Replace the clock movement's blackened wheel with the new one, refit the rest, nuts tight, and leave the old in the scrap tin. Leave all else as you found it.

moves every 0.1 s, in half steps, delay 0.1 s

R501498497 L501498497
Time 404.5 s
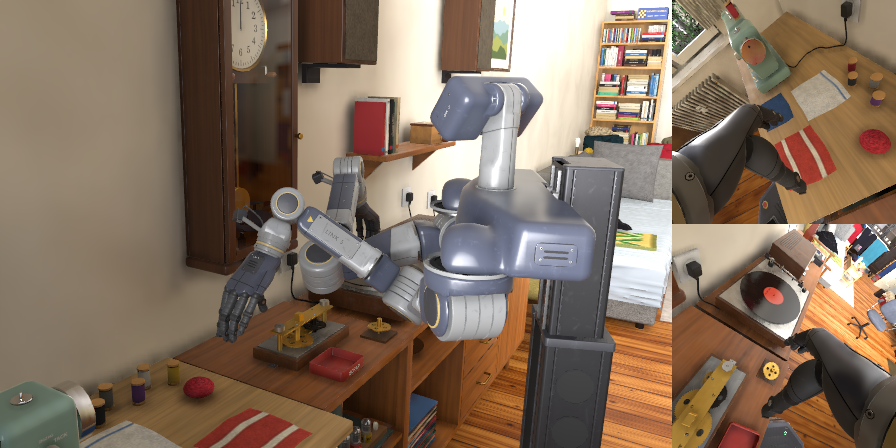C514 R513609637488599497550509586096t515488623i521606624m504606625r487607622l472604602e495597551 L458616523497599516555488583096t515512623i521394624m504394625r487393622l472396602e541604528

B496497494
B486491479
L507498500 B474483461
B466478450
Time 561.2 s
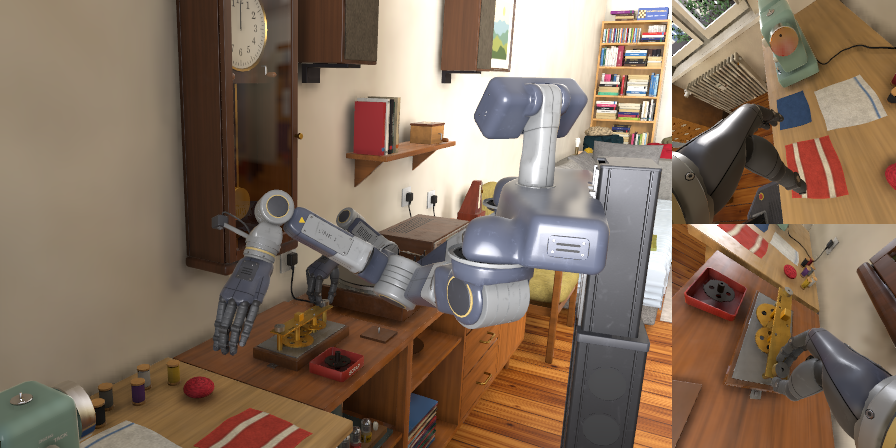C514 R494653647500600500428500431023t515528625i524565625m506565625r490540566l478539559e546622605 L456616510493599514532489594096t515512623i521394624m504394625r487393622l472396602e536601538

Rt500504499i500499500m500499500
Rt501513496i499495498m500496498r500501498l501500499
Rt502522493i498492497m500493496r500500497l501500497
R501498497500508500500t502524492i498490497m499491496
R501498497500542500500r500500497
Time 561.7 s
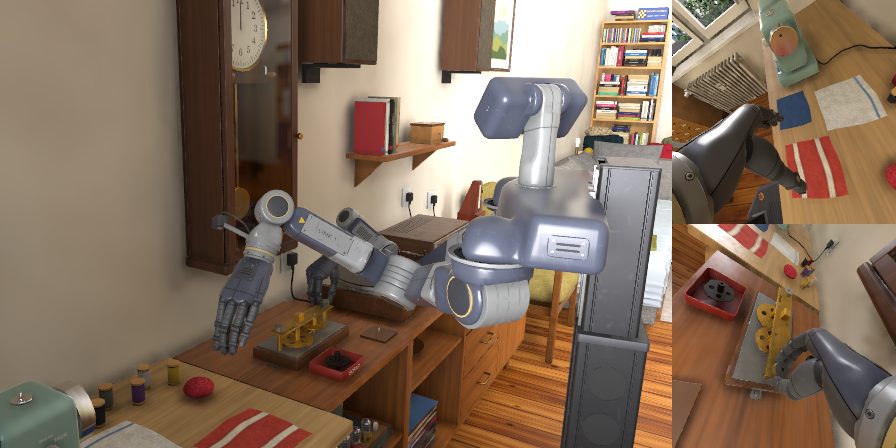C514 R494654648500600500427500431018t514530624i523564625m506563624r490540564l479540557e546622604 L456616510493599514532489594096t515512623i521394624m504394625r487393622l472396602e536601538

R499498496500580500500t504522493r500500497l500500498
R499498496500598500500l500500498e504552420
R499498498500602500500r500500497l500501498
R500498500502604499500
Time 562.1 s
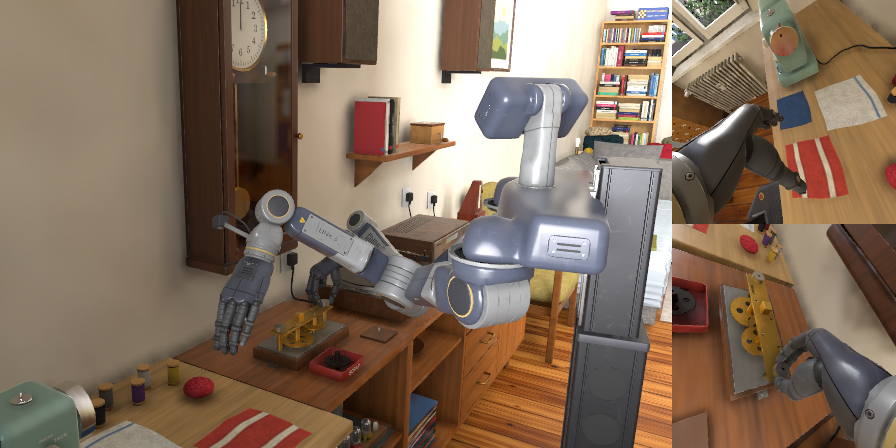C514 R495654647500600500403500474018t511530624i523562625m506564625r490540561l479540555e547631593 L456616509493599514532489594096t515512623i521394624m504394625r487393622l472396602e536601538

R501498502503604501500t508522493i499494498m500489496r500501497l500501498
R501498502501604502500e510522428
R502498503501598502500
R502496503503562501500t512521493m500488495r499501498l500501498
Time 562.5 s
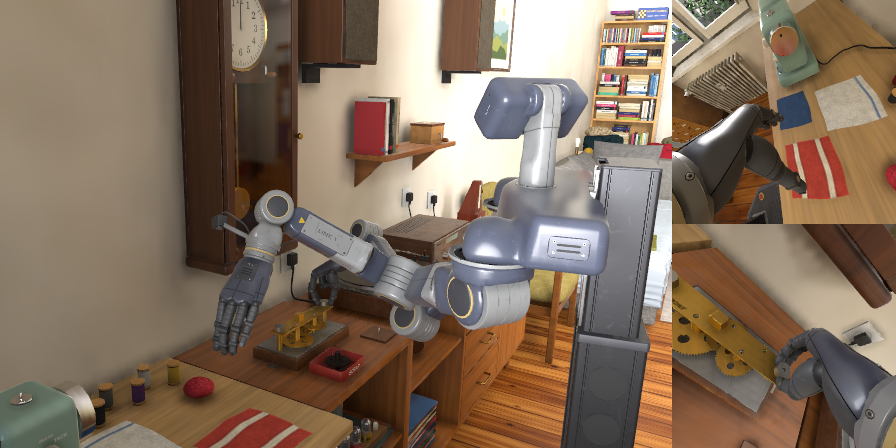C514 R494654646500600499413500549016t509531623i524560624m506565625r490541558l479541553e550638577 L456616509493599514531489594096t515512623i521394624m504394625r487393622l472396602e536601538

Rt514521493
Rt516521493m499487494
Ri497493498r500502499
R500498500500506500500i498490497m499490496
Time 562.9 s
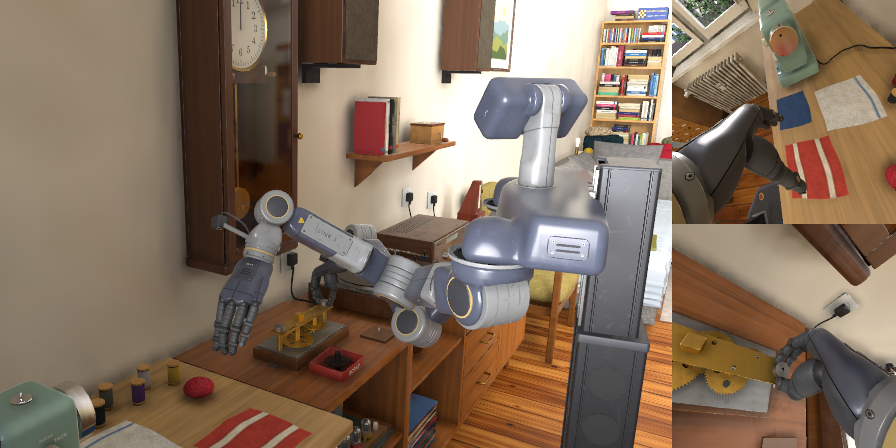C514 R495654647500600500429500570017t511531624i524563625m506563624r490541556l478542551e550639572 L456616510493599514532489594096t515512623i521394624m504394625r487393622l472396602e536601538

R499498498500528500500
R499498496500550500500i498489496m500493497
R497498495500560500500
R497498495500562500500t513522492i497488495m500495498
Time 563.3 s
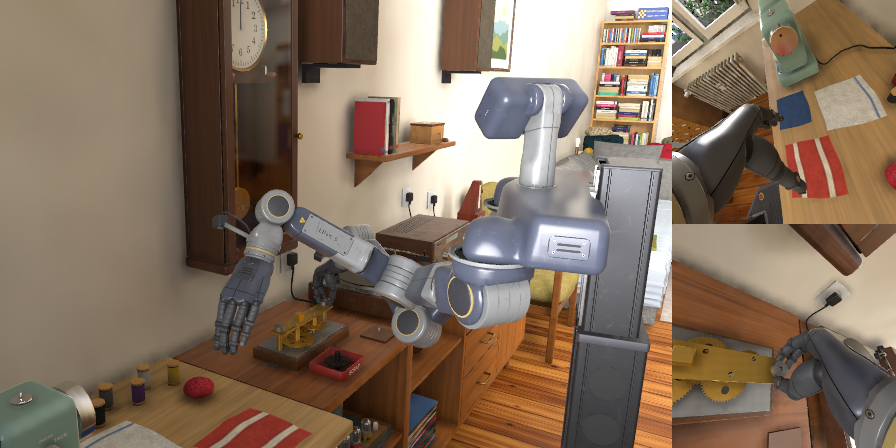C514 R495654648500600500444500583015t511531624i525563625m505560623r490543556l478542551e550639570 L456616510493599514532489594096t515512623i521394624m504394625r487393622l472396602e536601538

R498498497500562500500t516522492
R495498496500558500500t513516495i497490497m500496499
R492496496502536499500t504505499i499497499m500501500
R492496496502514499500t499498500i501501500m500503500
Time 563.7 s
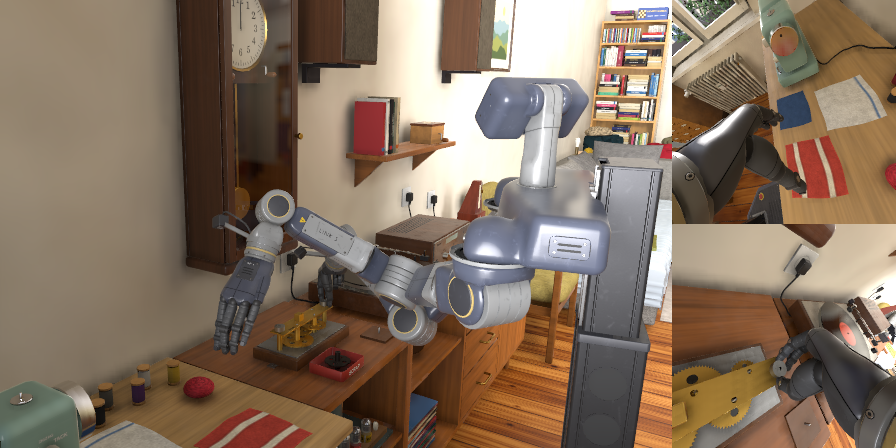C514 R496654648500600499486500599013t509532623i524563625m505559623r490543556l478542551e546635568 L456616510492599514532489594096t515512623i521394624m504394625r487393622l472396602e536601538

Rt499497500i501502500m500504500
Rt500496500i501504500m500504500
Rt501496500i500505500m500504500
Rt504493500i499506500m501508501r500498504l501498502
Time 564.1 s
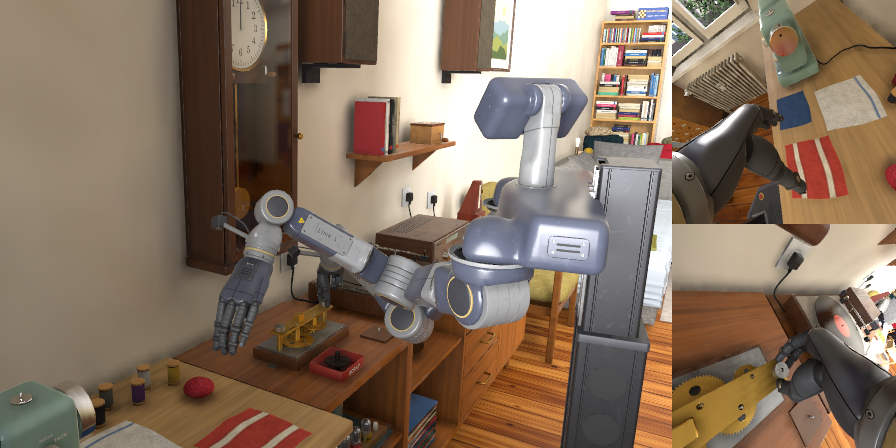C514 R494653647500600500492500600022t508528623i525566625m505564623r490543556l478542551e545634568 L456616509493599514531489594096t515512623i521394624m504394625r487393622l472396602e536601538

Rt505495501m501508502r500499503l500498505
Rt505497501m501504502r500498507l500499504
Rt503499501r500500504l500499503
Rt502500500r500500504
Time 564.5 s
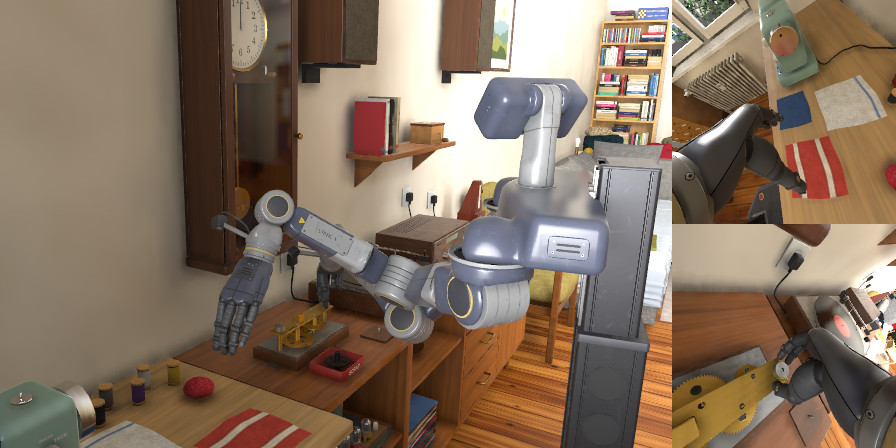C514 R494653647500600500492500600034t513522624i524571625m506572625r490541560l478540555e545634568 L456616509493599514531489594096t515512623i521394624m504394625r487393622l472396602e536601538

Rr500500502l500500502
Rt501500500r500500502l501500502
Rr500500502
Rr500500502l501500502
Rr500499501
Rr500499501
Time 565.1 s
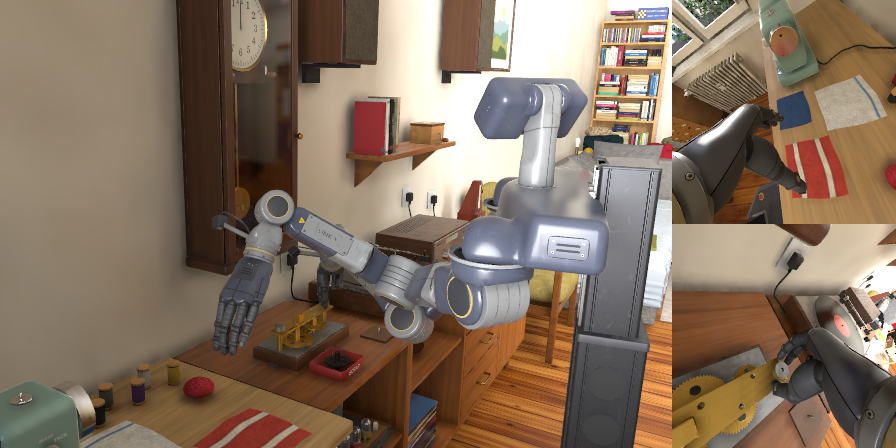C514 R494653647500600500492500600034t515522624i524571625m506571626r490540566l479539559e545634568 L456616509493599514532489594096t515512623i521394624m504394625r487393622l472396602e536601538

Rl500500501
R502500499
hold
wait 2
R503498498498454501500
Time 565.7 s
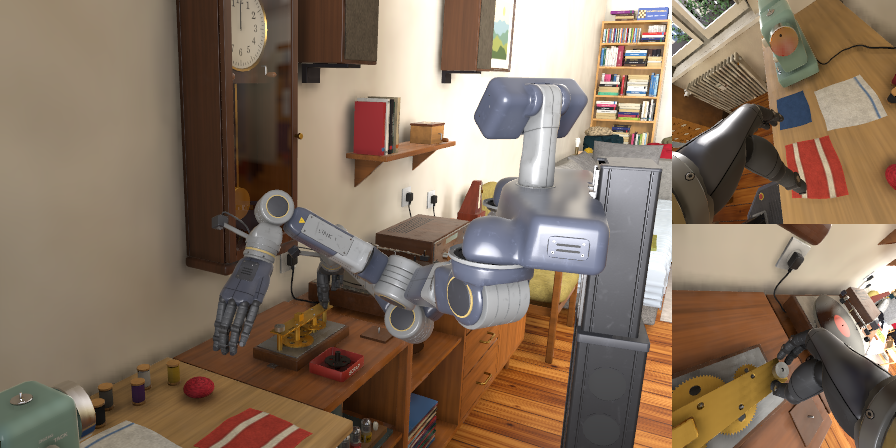C514 R494654647500600500492500600034t515522624i524571625m506571626r490540566l479539560e545634568 L456616509493599514532489594096t515512623i521394624m504394625r487393622l472396602e536601538

R503498498498408501500
R504498499501394502500
R502498499501400502500t500504500i500497501m500495500
R502496499501438502500t500505500
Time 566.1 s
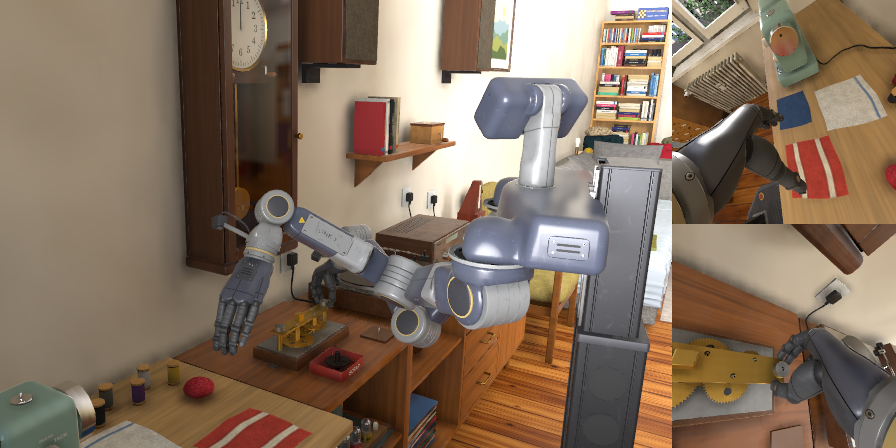C514 R495654647501600500434501575033t515522624i524571625m506571626r490540566l479539560e549638571 L456616509493599514532489594096t515512623i521394624m504394625r487393622l472396602e536601538

R497496495501478502500i500496500m501494500
R497498492t500504500i500494500m501493499
Rt500504500i500494500m501493499
Rt500504500i500495500m501493499
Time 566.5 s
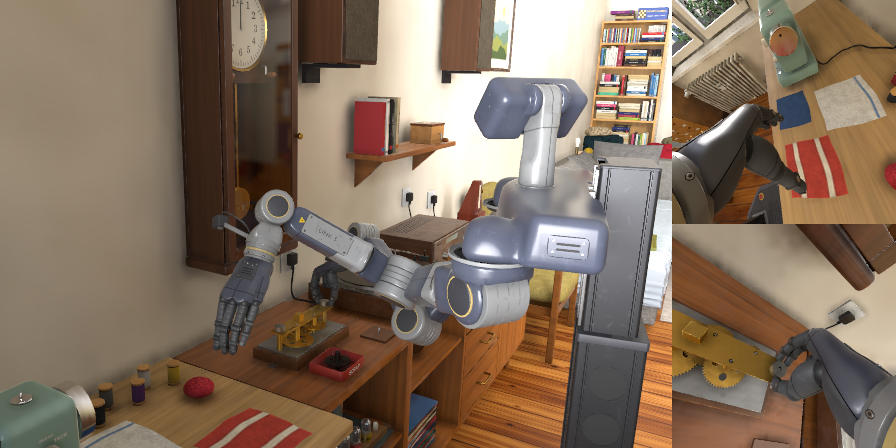C514 R495653648500600501422500562024t515528624i524566626m506568627r490540566l479539560e550639575 L456616510493599514532489594096t515512623i521394624m504394625r487393622l472396602e536601538

Rt500499500i499499500m501492499
Rm500491498
Rm500491498
Rm500490498
hold
Rm501490498
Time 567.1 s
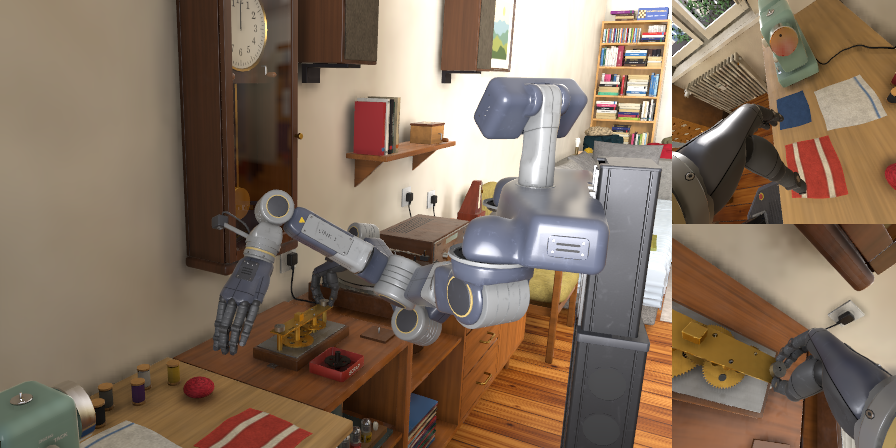C514 R495653648500600501422499562022t515527624i523565626m505564628r490540566l479539560e550639575 L456616510493599514532489594096t515512623i521394624m504394625r487393622l472396602e536601538

Rm501490497
Rm501489497
Rm501489497
Rt500506499i500495499m500492496
Rt501515496i499491497m500489493r500500497l500500498
Rt502523493i499487496m499485491
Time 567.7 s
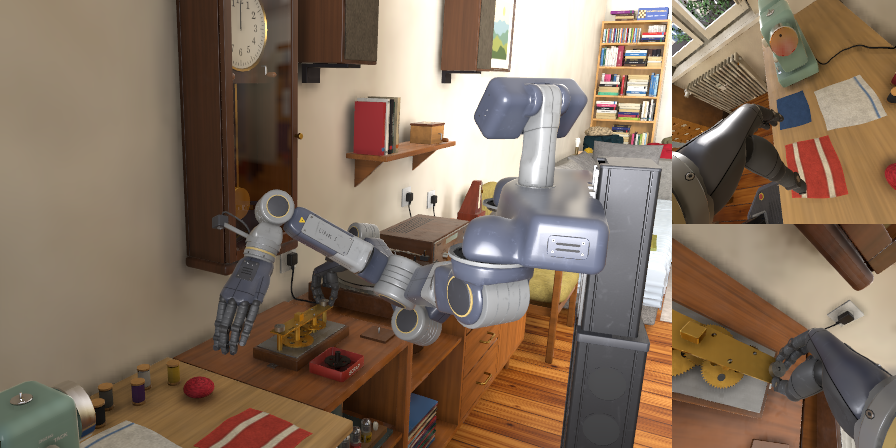C514 R495654649500600501422499562018t515528624i524564626m506560628r490540566l479539560e550639575 L456616510493599514532489594096t515512623i521394624m504394625r487393622l472396602e536601538

R497498488498502501500t503523492i498486496m500484492r500500497l501500497
R497498488498522501500i498486495m500486493r500500497e493494483
R498498489498542501500t504522492i497485495m500489495r500500497l501501498
R497498488497550499500r500500497l501500498
